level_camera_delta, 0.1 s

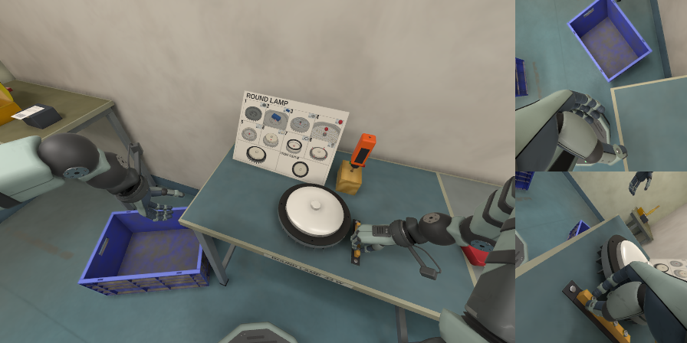R 297 576 230, -5 100 1, -93 -5 35, 0, tips 12 30 105, 13 49 105, 5 37 61, -8 34 54. L -229 454 309, 69 65 32, 64 -75 15, 56, tips 13 -5 104, 17 -74 105, 3 -74 105, -11 -74 102. Base. Camera 1456, 0 73 68, 100 0 0

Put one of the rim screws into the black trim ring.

R500497500500500500499t500502500i500498500m500500500r500500500 L500500500500500500499t500500500i501499500m500500500r500500500 B500500500
